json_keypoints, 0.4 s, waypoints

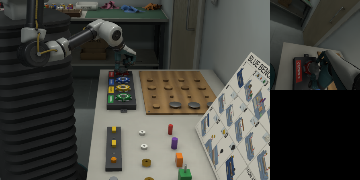R 324 -232 35, 1 0 -100, 91 40 1, 24, tips 16 19 107, 16 73 107, 6 44 69, -10 41 61, -22 40 55. Base. Camera -411 -1452 551, 50 77 -39, 84 -54 2
{"arm": {"points": [322.7, -232.3, 154.8, 303.9, -241.1, 34.6, 344.2, -223.3, 35.1], "thumb": [16.3, 19.4, 106.8], "index": [16.5, 73.5, 107.4], "middle": [6.2, 43.5, 68.6], "ring": [-9.8, 40.9, 61.1], "little": [-21.7, 39.9, 55.4]}, "base": [0.0, 0.0, 0.000]}

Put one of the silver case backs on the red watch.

{"arm": {"points": [323.8, -224.0, 150.6, 306.5, -233.4, 30.5, 342.4, -212.5, 30.8], "thumb": [16.4, 20.8, 106.5], "index": [16.3, 71.1, 106.6], "middle": [6.1, 43.5, 69.1], "ring": [-9.9, 40.6, 61.6], "little": [-20.9, 39.4, 55.8]}, "base": [0.0, -0.1, 0.000]}
